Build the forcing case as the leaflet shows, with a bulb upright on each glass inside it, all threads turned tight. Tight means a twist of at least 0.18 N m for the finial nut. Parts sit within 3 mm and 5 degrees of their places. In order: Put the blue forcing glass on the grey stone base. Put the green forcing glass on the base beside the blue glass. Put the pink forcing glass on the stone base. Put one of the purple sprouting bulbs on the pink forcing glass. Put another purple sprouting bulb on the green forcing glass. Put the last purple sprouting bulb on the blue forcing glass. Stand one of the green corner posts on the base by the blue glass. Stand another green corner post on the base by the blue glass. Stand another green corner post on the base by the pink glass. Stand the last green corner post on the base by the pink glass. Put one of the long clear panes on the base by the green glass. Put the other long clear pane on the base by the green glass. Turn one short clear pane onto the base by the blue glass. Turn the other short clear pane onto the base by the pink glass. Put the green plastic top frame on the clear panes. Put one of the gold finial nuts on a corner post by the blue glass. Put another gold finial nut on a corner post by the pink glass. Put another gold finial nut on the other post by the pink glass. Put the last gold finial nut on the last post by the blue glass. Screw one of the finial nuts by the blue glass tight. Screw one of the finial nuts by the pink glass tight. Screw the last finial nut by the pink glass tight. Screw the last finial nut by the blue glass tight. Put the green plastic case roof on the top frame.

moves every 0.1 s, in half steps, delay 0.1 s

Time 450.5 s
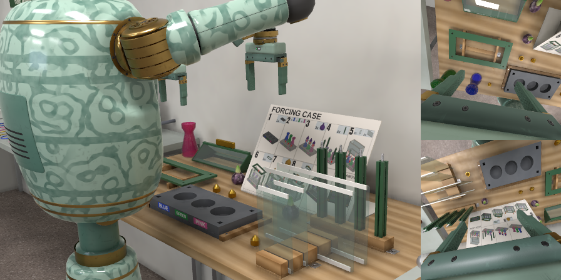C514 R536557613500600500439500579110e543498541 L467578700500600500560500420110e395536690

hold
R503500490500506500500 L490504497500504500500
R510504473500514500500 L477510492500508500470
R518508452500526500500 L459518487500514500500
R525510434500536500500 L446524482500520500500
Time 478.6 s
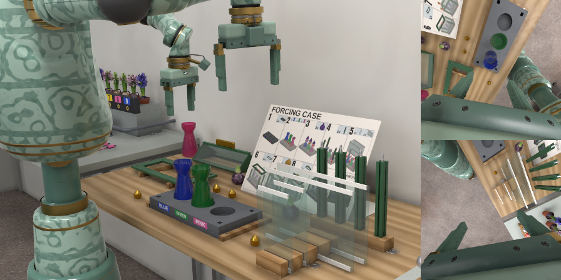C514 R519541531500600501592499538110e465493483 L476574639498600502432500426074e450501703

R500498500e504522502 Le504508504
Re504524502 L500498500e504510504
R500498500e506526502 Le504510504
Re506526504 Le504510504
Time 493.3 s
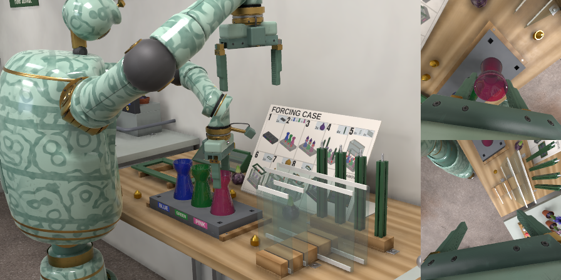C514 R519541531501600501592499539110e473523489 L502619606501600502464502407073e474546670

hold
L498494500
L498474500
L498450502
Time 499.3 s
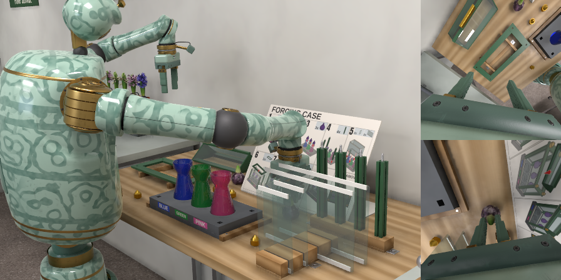C514 R550635608500600501578500563019e507567551 L462572729500600501464501407074e393539742

hold
R500498500500500500497
hold
hold
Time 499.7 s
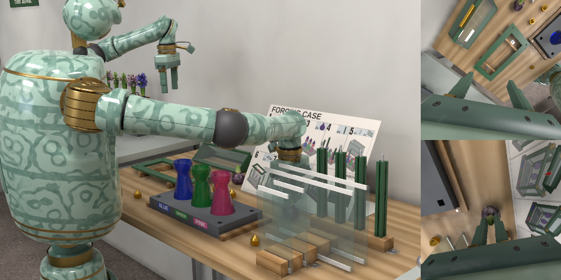C514 R550635608500600501577500563015e507567551 L462572729500600501464501407074e393539742

R500496498
R500484498
R500472500
R498468500
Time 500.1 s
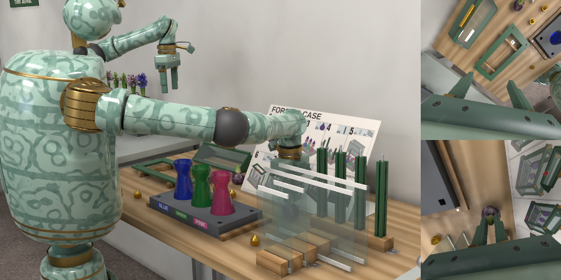C514 R551633608500600501577500563015e507567551 L462572729500600501464501407074e393539742

R498474498
R500486498
R500494500
hold
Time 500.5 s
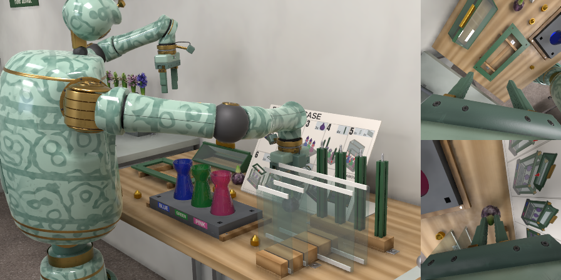C514 R550629608500600501577500563015e508564550 L462572729500600501464501407074e393539742

hold
R498476498
R494450498
R484426499
R472414498
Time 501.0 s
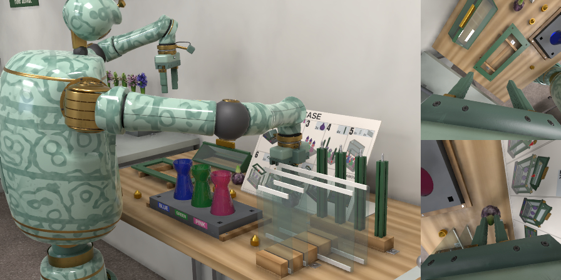C514 R550624608500600501577499563015e508561549 L462572729500600501464501407074e393539742

R458412497
R444416496
R431426495
R423432496e495472468
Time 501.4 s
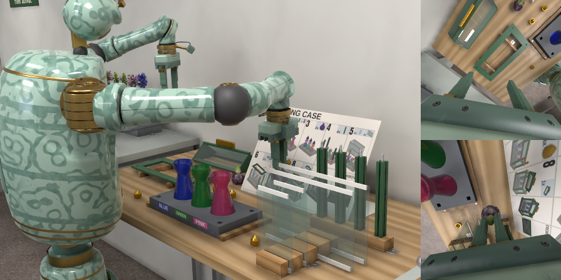C514 R541606608501600501577499563015e508551542 L462572729500600501464501407074e393539742

R417440496
R411446495
R407456495
R405464495
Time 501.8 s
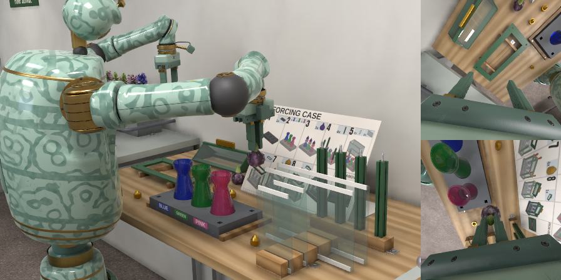C514 R524593607501600501577499563015e507545536 L462572729500600501464501407074e393539742

R413482495
R425500496
R448522498
R470538498
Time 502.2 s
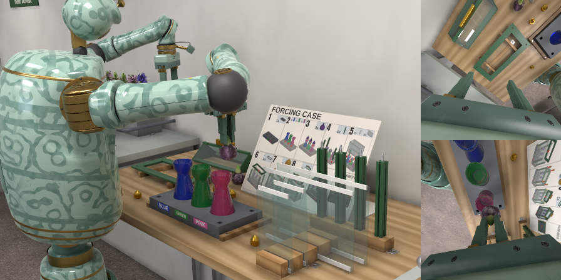C514 R507589606501600501577499563015e507543534 L462572729500600501464501407074e393539742

R486538499
R494530498
R498514500
R500504500
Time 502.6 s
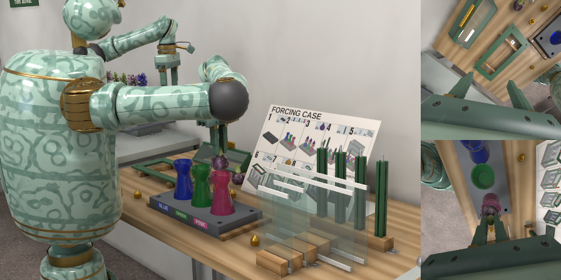C514 R503597606501600500577499563015e507548533 L462572729500600501464501407074e393539742

R500500500
hold
R500500500
R500512500e500516502
R500528500498502500500
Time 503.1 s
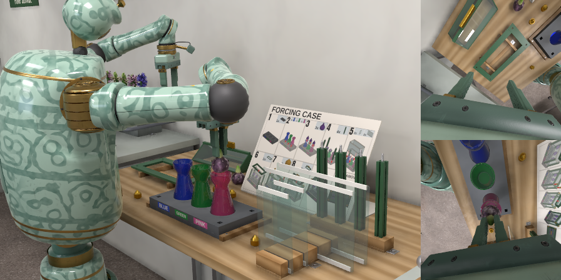C514 R503598606500600500577499563015e507549533 L462572729500600501464501407074e393539742

R500538498
R500538500500500500500
R498532500
R500520498
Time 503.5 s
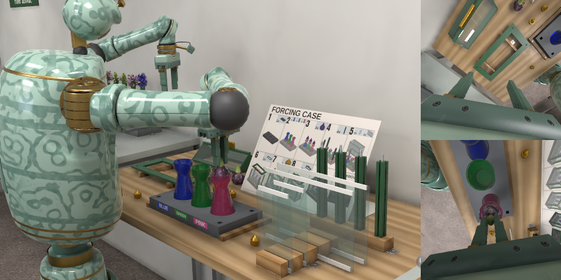C514 R503605606500600499578500563015e507554534 L462572729500600501464501407074e393539742

R500510498
hold
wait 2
R500500500
hold
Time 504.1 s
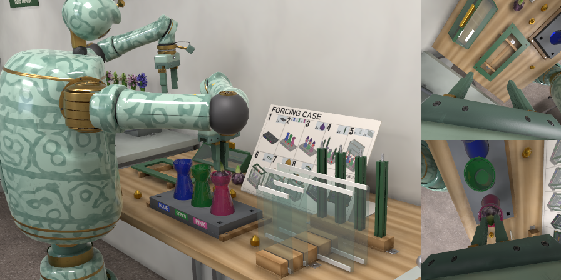C514 R503607606500600500578500563015e507555534 L462572729500600501464501407074e393539742

hold
R500500498
R500498500
hold
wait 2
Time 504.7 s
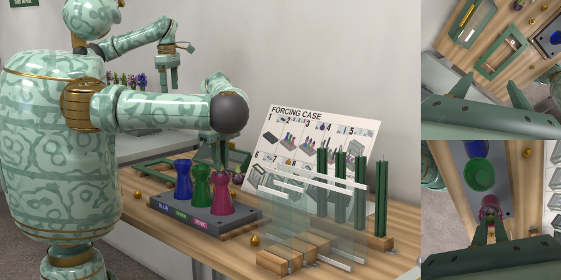C514 R503607606500600500578500563015e507555534 L462572729500600501464501407074e393539742

R498500498500500500519 L517512487
R498496498 L538526473498500498460
R500478498 L557538459498500496460
R502454496 L570546450497500492472
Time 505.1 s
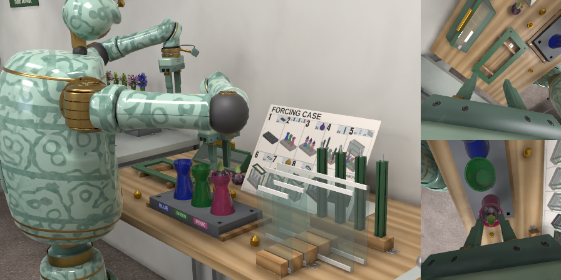C514 R503606606500600500578500563034e507555534 L467576725500600500464500407041e397538742

R504434480500502500500 L576550444497500492500
R509426459500504500500 L578552444497500492500
R515430435500508500500 L580552442497500492500
R519442414500510500500 L578552442495500492500
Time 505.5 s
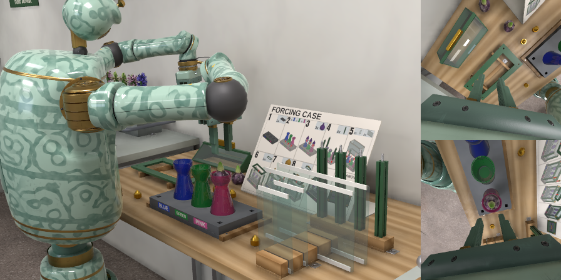C514 R504592600500600500579500561034e506547529 L484587713505600499464501407029e411538740

R523452404500510500500 L578554444495500492500
R522458400498510500500 L578556444497500490500
R524466398498512502500 L576560446497500490500
R524472398498512502500 L570564450497500492500
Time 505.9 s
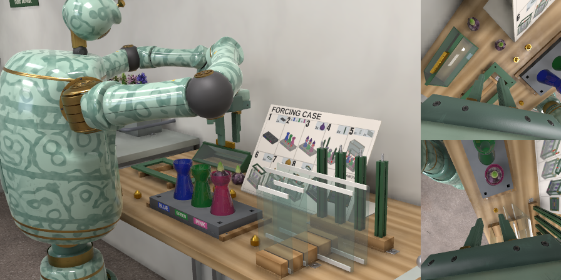C514 R509582579500600500584500555034e498541511 L500599701510599496464500407029e427541736

R524476396498512500500 L566572453497500492500
R524476396498512500500 L561576457
R524476394498512500500 L551582464500500494500
R526476396498512500500 L538582473500500494500
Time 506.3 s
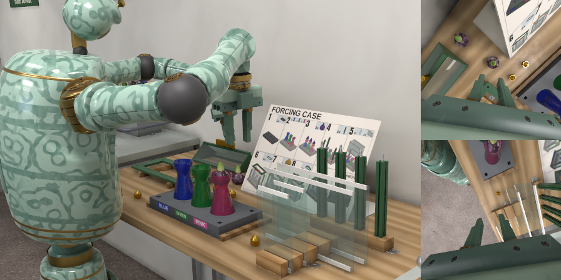C514 R514577557499600501588500547034e486539495 L514615691513599495463500407029e441549729

R524478402498512500500 L521568484e521532482
R521480408498510500500 L509548493
R516484426498508498500 L502526500
R512488451498506498500
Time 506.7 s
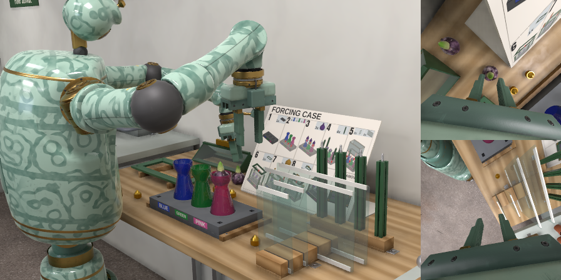C514 R519572537499600501592500540034e475541485 L518628688515599494463500407029e446557724

R506494475
R503498492
hold
hold
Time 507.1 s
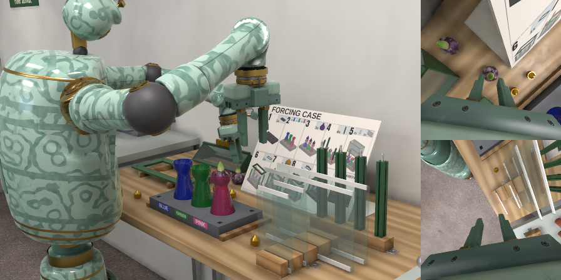C514 R520571532500600501592500539034e472541483 L518628688515599494463500407029e446557724

R498500500 L498510500
L498522498500500498500
L498530498
L498528500
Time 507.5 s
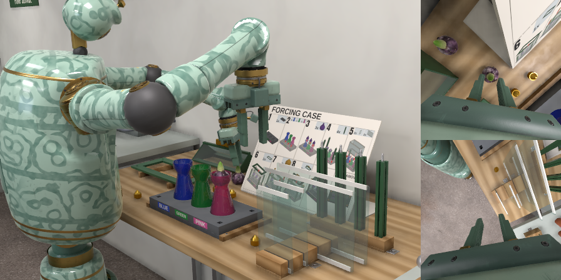C514 R520571532500600500592500539034e472541484 L518632688516599494463500407029e446559724

L498524500
L498520500
hold
L500502500
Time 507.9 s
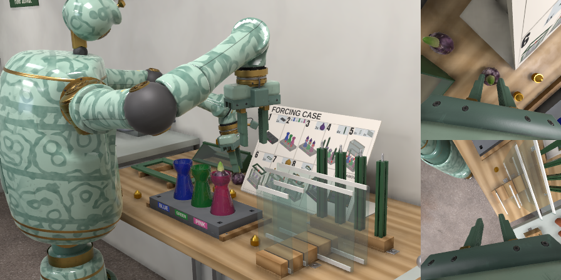C514 R520571532500600500592500538034e472541484 L518637688516599494463500407029e446562724

hold
L500498500500500500497
L498498500
L498498500500500500497
hold
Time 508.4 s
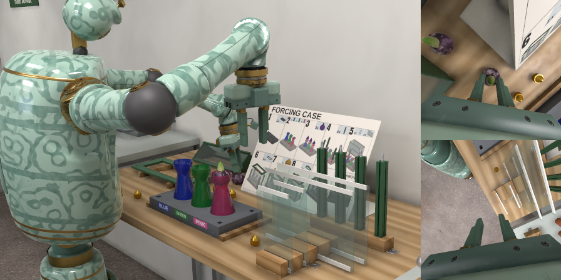C514 R520572532500600500592500539034e472541484 L518637688516598494463500407026e446562723

L500500500500500500497
hold
L500500500500500500497
L498498500
